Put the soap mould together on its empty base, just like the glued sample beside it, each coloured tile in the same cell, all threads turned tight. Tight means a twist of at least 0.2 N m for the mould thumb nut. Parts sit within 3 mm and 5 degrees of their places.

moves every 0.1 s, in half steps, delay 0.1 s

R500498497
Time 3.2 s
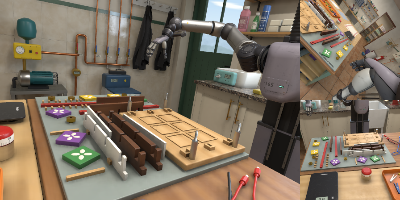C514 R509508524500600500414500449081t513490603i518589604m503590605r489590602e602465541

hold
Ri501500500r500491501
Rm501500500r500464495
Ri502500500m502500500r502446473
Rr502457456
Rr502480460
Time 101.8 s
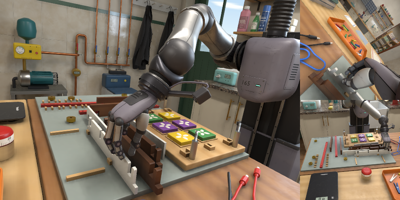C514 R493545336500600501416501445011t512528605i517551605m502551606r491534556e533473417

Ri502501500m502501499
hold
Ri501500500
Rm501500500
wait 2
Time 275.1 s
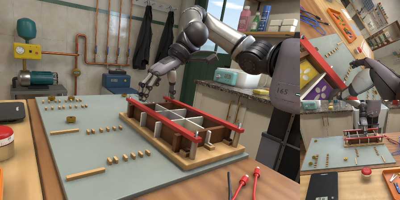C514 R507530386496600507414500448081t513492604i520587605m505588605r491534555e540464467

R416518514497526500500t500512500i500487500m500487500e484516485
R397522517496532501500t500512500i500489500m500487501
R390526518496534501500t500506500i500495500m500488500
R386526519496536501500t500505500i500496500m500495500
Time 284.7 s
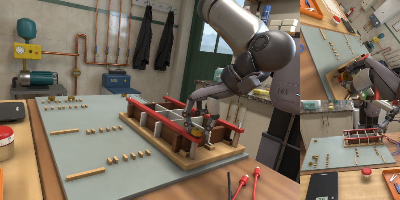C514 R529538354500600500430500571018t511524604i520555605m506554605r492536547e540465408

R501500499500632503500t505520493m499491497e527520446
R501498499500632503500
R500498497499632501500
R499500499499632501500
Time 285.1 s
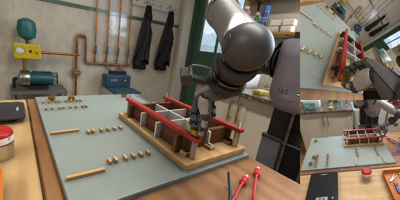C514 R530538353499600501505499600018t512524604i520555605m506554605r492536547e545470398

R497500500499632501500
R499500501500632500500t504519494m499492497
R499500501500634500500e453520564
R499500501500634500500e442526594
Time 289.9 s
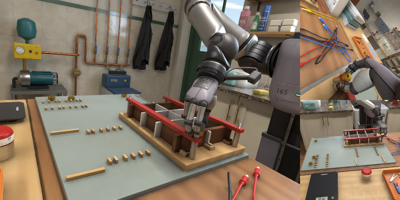C514 R529538354500600502448501415029t513519604i520560606m506560605r492533555e535460439

R500498497497480500500
hold
hold
hold
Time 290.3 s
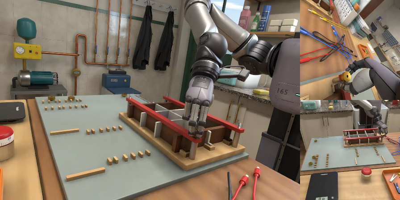C514 R529538354500600500462500408029t513519604i520560606m506560605r492533555e536459442

R501498499
Rt500504500i500495500m500495500
R501498499500502500500t500510500i500494500
R501498499500506500500t500507500i500494500m500494500
R501498499501512501500t500499500i500499500m500494500
R503500497501522501500t500505499i499495499m500497499
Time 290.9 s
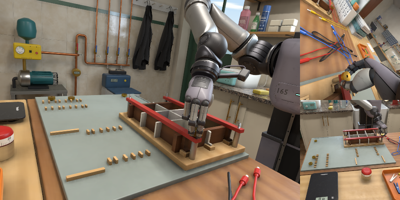C514 R529538354500600500460500408022t513522605i520556606m506556606r492533555e536459442

R503500497500542500500t501515495i498491497m499493496r500501499
R503500500500566500500t503525491i498487496m499490495r500500497
R503498500500590500500t504527490i498487496m499489495
R500498500501610501500t503522492i499489496m500490496r500500498
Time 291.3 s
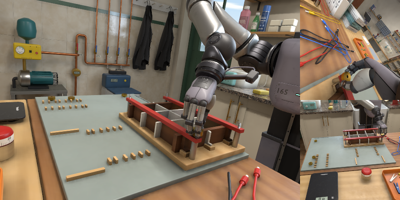C514 R529538354500600501440501420019t512523604i520555606m505555605r492534554e537457438

R500498500500620503500t502517495i499491497m500492497r500500498
R500498500500624503500t502518494i498490497m500491497r500500498
R500498500499626501500t503521493i498489497m499490496r500500498
R500498500499626501500t503524491i498488496m499489495r500500498
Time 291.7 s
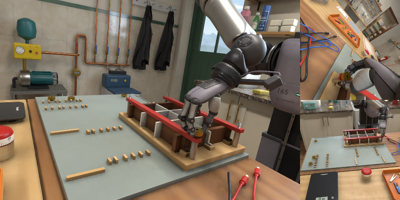C514 R529538354500600501402500478019t512523604i521554605m506555605r492534551e542454422

R500498500500624503500t503525490i498488496r500501498
R501498501501624501500r500501498
R501498501501624501500t504525490
R501498501500624500500
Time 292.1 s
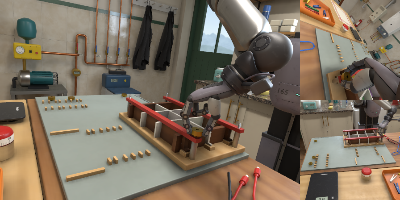C514 R529538353500600500416500554018t512523604i521553605m505555605r492534548e546458407

R501498501499624501500r500501499
R501498501499624501500
R501498501501622501500
R501498501501622501500
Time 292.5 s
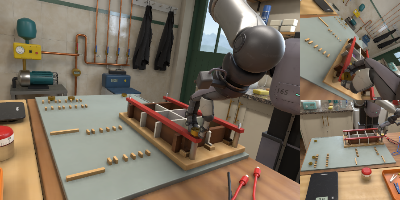C514 R529538353500600500478500598018t512524604i521554605m505555605r492535547e546467398

R501498501500622500500
R503498503499624501500
R503498503499624501500
R503498500501624501500t504522492i498489496m500490496r500501500e457520560
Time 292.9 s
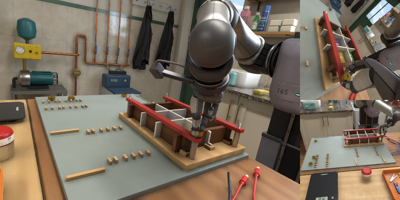C514 R529538353500600500552500585018t512524604i521554605m505555605r492536547e543474398

R503500500500624500500t505525491i497488496m500489496e443528583
R503500500500624500500t504521492i497489496m500490496e439536606
R501498501500624500500t503517494i498491497m499492497e444538620
R503498500499624501500t503520494i499490497m499491497
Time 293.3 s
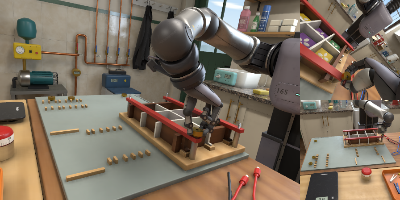C514 R529538354499600501597500525018t513524604i520554605m506555605r492536547e533478411

R503498500499626501500t503523492i499489496m499490496
R503498500499626501500t504525491i498487496m500489496
R503498500500626500500m500489495
R503498500499616501500
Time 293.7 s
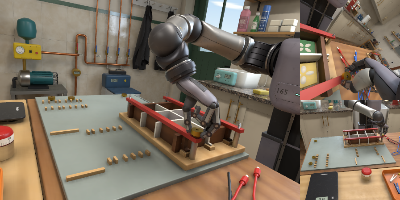C514 R529538354499600501586501449018t513524604i521554605m505555605r492537547e528478431

R503498500497580500500
R503498500497540500500
hold
Rt503517494i498491497m500492497
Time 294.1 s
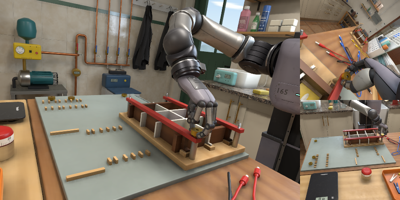C514 R529538354500600500547500412018t513524604i520554606m505555605r492537547e530472442

hold
Rt502513496i498493498m500494498
R501498499501496501500t501505499i500497499m500498499
R501498499501490501500t500499500i501500500m500501500
R501498499500476500500t500498500i500502500m500502500
